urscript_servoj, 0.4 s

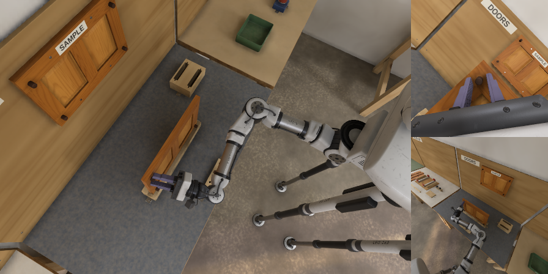R joints -10 92 -101 98 -11 -82 42, 711 546 254, 88 45 17, 9 -50 86, 30. Torso joints 651. Base. Camera 518 635 1143, 16 -35 -92, -78 -62 9
servoj([-0.1765, 1.6041, -1.7619, 1.7032, -0.1905, -1.4384, 0.7273])
rq_move(186)
set_torso([0.651])
set_base([0.000, 0.000, 0.0000])

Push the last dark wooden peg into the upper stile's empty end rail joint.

servoj([-0.1198, 1.5746, -1.6860, 1.8536, -0.0564, -1.4880, 0.7093])
rq_move(179)
set_torso([0.653])
